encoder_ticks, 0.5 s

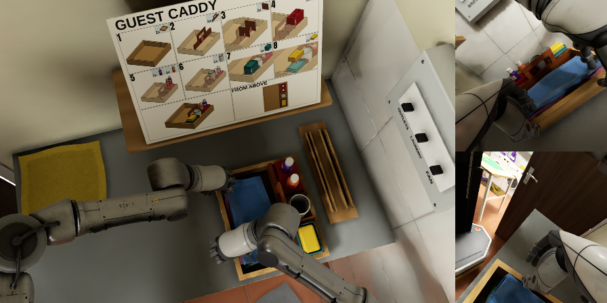R joints 48 43 -45 110 94 -78 -47, 539 -84 939, -1 3 -100, -36 93 3, 27, tips 15 29 134, 25 72 135, 6 72 135, -11 73 131. L joints 90 35 -103 87 101 -23 -5, 703 -22 940, 2 -2 -100, -36 93 -3, 27, tips 15 -29 134, 25 -72 136, 7 -72 135, -11 -73 131. Torso joints 773. Base. Camera 415 -77 2083, 34 3 -94, 11 -99 1
2589,2532,1539,3299,3117,1157,1516,27,15,29,134,25,72,135,6,72,135,-11,73,131,3072,2444,881,3032,3194,1787,1987,27,15,-29,134,25,-72,136,7,-72,135,-11,-73,131,773,0,0,2048

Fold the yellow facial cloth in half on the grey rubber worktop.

2603,2522,1538,3316,3115,1156,1550,30,15,28,134,25,73,135,6,74,135,-11,74,131,3086,2475,880,3064,3212,1778,1980,30,15,-28,134,25,-74,136,7,-74,135,-11,-74,131,775,0,0,2048
